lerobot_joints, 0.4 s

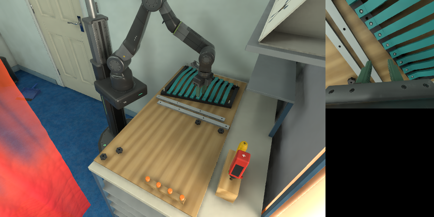R joints -30 40 80 0 60 35, 548 211 99, 0 0 -100, 8 100 0, 37. Torso joints 484. Base. Camera 1010 -538 745, -53 52 -67, 69 72 1
{"j1.pos": -30.3, "j2.pos": 39.9, "j3.pos": 79.9, "j4.pos": 0.2, "j5.pos": 60.0, "j6.pos": 34.7, "grip.pos": 34, "t1.pos": 483.9, "forward.pos": 0.0, "left.pos": 0.0, "turn_left.pos": 0.0}

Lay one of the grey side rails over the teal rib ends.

{"j1.pos": -26.3, "j2.pos": 36.3, "j3.pos": 86.5, "j4.pos": -0.1, "j5.pos": 56.9, "j6.pos": 14.3, "grip.pos": 34, "t1.pos": 483.9, "forward.pos": 0.0, "left.pos": -0.1, "turn_left.pos": 0.0}
